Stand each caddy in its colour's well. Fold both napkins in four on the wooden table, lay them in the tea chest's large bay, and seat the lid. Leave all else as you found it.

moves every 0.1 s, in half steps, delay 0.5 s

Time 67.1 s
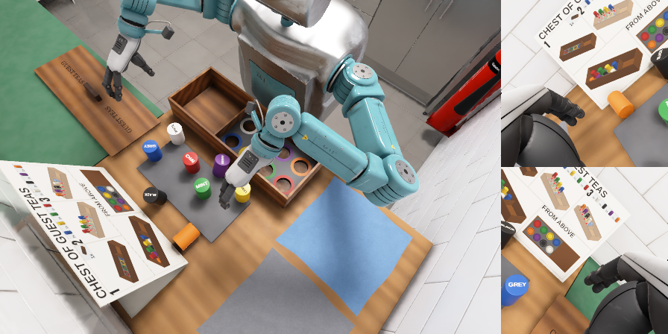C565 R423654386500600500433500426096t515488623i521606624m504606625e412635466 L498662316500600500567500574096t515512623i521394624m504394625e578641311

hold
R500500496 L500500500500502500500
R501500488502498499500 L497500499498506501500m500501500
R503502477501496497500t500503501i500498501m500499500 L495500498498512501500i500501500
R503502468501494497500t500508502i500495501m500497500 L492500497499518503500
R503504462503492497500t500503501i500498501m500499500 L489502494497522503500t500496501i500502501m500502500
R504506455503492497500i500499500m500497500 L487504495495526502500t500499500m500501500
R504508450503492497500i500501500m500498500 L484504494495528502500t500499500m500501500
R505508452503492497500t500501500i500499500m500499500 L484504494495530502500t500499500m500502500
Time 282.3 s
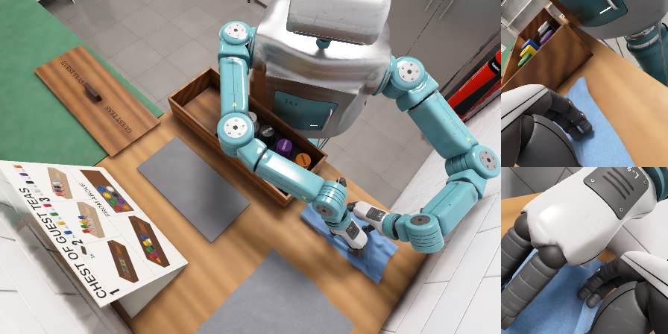C565 R573706292500600500576500435048t515516624i521578625m504578625e494656348 L585707307500600500576500435048t515485624i521422625m504422625e653667334

R499506498
Rt500505500i500495500m500495500 L500506500t501494500i500504500m500505500
hold
R500508500m500495500
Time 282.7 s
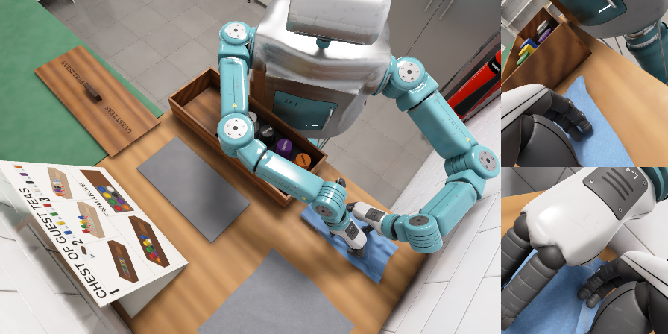C565 R573708292500600500576500435048t515516624i521578625m504578625e494657348 L585708307500600500576500435048t515485624i521422625m504422625e653667334

Rt500505500i500496500m500495500 Lt500495500i500504500m500505500
R500506500i500496500m500495500 Lt500495500
Rt500505500i500496500 Li500504500m500504500
Rt500505500i500496500m500496500 Lt500495500m500505501
Rt500505500i500496500m500496500 Lt500495500i500503501
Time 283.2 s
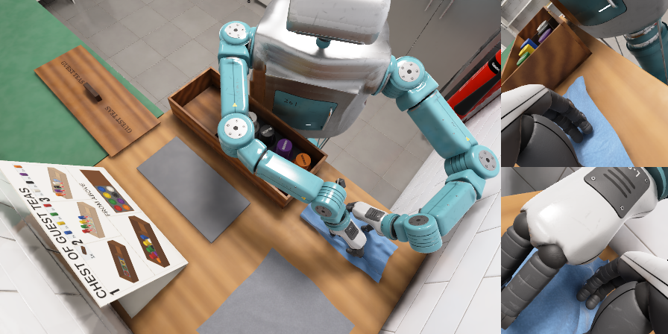C565 R573708292500600500576500435041t515518624i521574625m504574625e494657348 L585708307500600500576500435042t515482624i521425625m504426625e653667334

Rt500506500i500496500m500496500 Lt500495500i500503501m500505500
Rt500506499i500496500m500496500 Lt500494500i500504500m500506500
Rt500507499i500496500m500496500 Lt500494500i500506500m500506500
Rt500506500i500496500m500496500 Lt500494500i500506500m500506500
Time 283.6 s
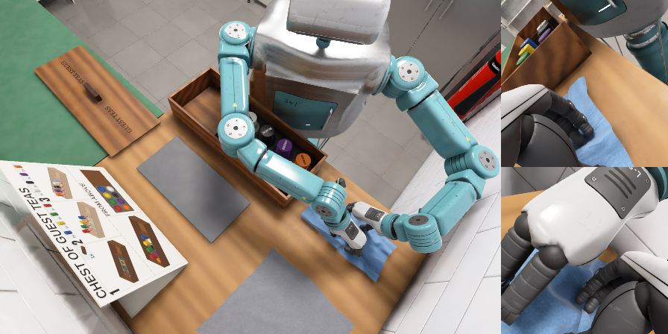C565 R573708292500600500576500435034t515520625i521570625m504569625e495657348 L585708307500600499576500435034t515479625i521429625m504431625e653667334

R499508498i500495500m500496500 Lt500494500i500505500m500506500
Rt500504500i500495500m500496500 L502506499t500494500i500506500m500506500
Rt500505500i500495500m500496500 Lt500494500i500506500m500506500
Rt500506500i500495500m500495500 Lt500494500i500506500m500506500
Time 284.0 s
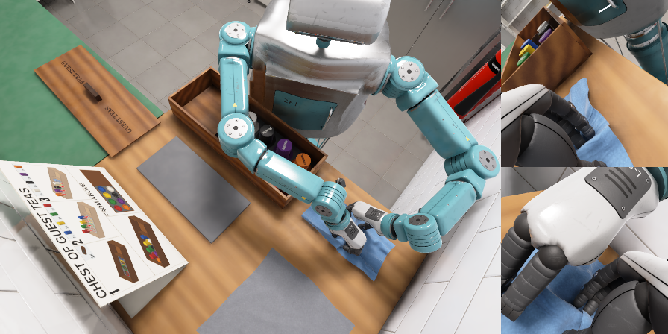C565 R573708292500600500576500435025t515525624i521565625m504564625e495657348 L585708307500600500576500435024t515474625i521432625m504437626e653667334

R499506498t500506500i500495500m500496500 Lt500494500i500506500m500506500
Rt500506500i500495500m500495500 Lt500493500i500506500m500506500
R499508498t500503500i500494500m500495500 Lt500493499i500506499m500506499
Rt500502499i500493499m500494500 Lt500492499i500507499m500502499
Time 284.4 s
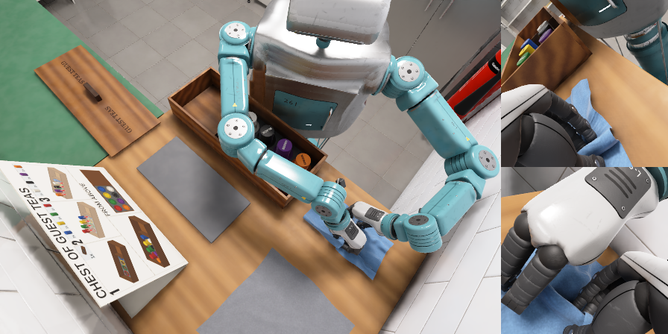C565 R573708292500600500576500435016t515529625i521560625m504560625e494657348 L585708307500600500576500435011t515467625i521439626m504444626e653667334

Ri500491498m500494499 Lt501495499i500507499
Rt501514497i499491497m500496498 Lt501494498m501503498
Rt502529490i498483492m500493495 Lt502480493i498512495m501509496
R498508501t504542481i497475487m501489493 Lt504466484i497520490m502514493
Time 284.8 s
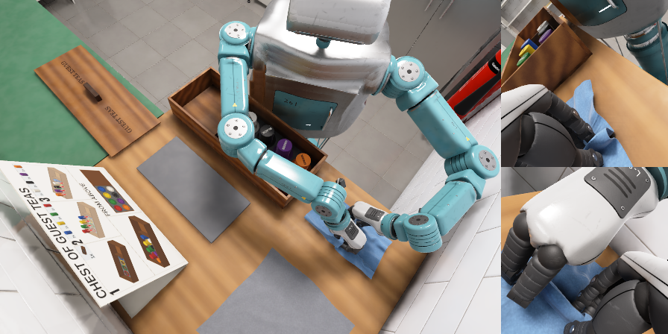C565 R573708292500600500576500435009t515532625i521556626m504556626e494657348 L584708307500600500576500435001t514463626i521445626m504449627e653667334

Rt505541478i498475486m501488493 Lt506456476i497527485m502517491
R499506498 Lt507456476
hold
L502508499
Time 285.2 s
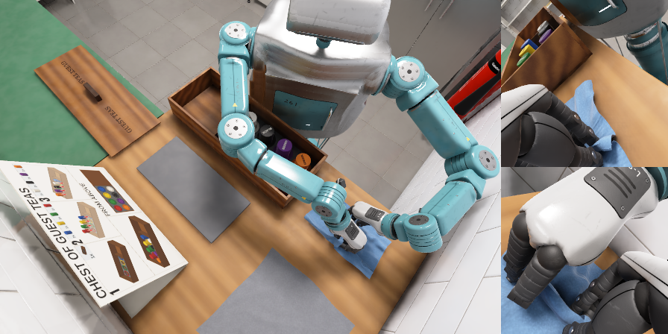C565 R573708292501600500576499435008t515530626i521552626m504553626e494657348 L585708307500600499576500435000t514463626i522448626m504449626e653667334

R499508498t504539479m500489494
hold
Rt504540479
hold
